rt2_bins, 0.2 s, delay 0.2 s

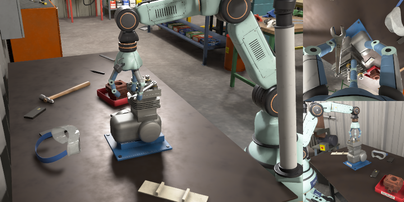R 427 243 252, -1 0 -100, 89 -46 -1, 71, tips 0 -51 147, 34 20 146, -34 21 146. Base. Camera -21 1242 711, 32 -86 -41, -94 -34 0

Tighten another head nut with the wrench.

0 114 134 128 127 129 161 255 128 127 129 134 132 128 121 131 129 128 128 128
